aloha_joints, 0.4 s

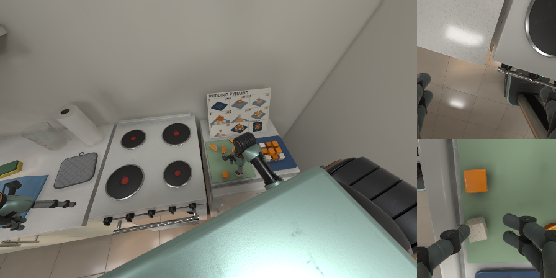R joints -11 16 114 16 -103 20, 358 -298 87, 0 0 -100, 97 -22 0, 39, tips 0 -28 146, 12 27 147, -12 27 147. L joints 4 59 107 61 -102 105, 419 457 244, 0 0 -100, 0 -100 0, 126, tips 0 75 145, 12 -74 147, -12 -74 147. Torso joints 888. Base. Head -24 54. Camera 120 -29 790, 54 -24 -81, -41 -91 0
[0.064, 1.035, 1.874, 1.072, -1.786, 1.837, 1.00, 0.000, 0.075, 0.145, 0.012, -0.074, 0.147, -0.012, -0.074, 0.147, -0.185, 0.283, 1.998, 0.284, -1.791, 0.343, 0.31, 0.000, -0.028, 0.146, 0.012, 0.027, 0.147, -0.012, 0.027, 0.147, 0.888, 0.000, 0.000, 0.000, -0.419, 0.937]

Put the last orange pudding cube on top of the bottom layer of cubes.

[0.065, 1.033, 1.876, 1.071, -1.788, 1.839, 1.00, 0.000, 0.075, 0.145, 0.012, -0.074, 0.147, -0.012, -0.074, 0.147, -0.187, 0.022, 1.972, 0.021, -1.780, 0.224, 0.31, 0.000, -0.029, 0.146, 0.012, 0.027, 0.147, -0.012, 0.028, 0.147, 0.888, 0.000, 0.000, 0.000, -0.419, 0.937]
